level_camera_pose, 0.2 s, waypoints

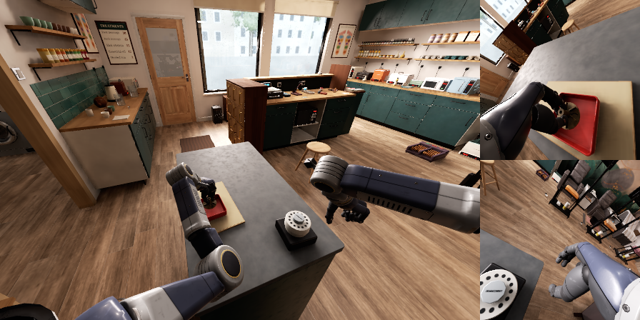R 309 441 347, 0 100 0, 97 0 26, 46, tips 15 16 124, 23 77 126, 6 77 125, -10 40 66, -22 39 60. L -138 548 533, 0 100 0, -39 0 -92, 7, tips 15 -34 124, 24 -58 125, 6 -55 125, -11 -42 56, -22 -41 51. Base. Camera 1489, 0 54 84, 100 0 0
R577610337500600500597500526046t500500500i500500500m500500500r500500500l500500500 L466637383500600500461500408007t500500500i500500500m500500500r500500500l500500500 B500500500

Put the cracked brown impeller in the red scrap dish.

R577610337500600500597500526047 L466640383500600500461500408000t501492498i499505499m501503499l501500501
